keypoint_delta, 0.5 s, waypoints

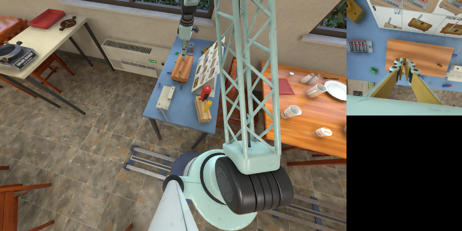R 92 673 892, 0 100 0, -27 0 -96, 6. Base. Camera 792, 0 90 43, 100 0 0

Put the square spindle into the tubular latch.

R500507499502500510498500490 B500500500
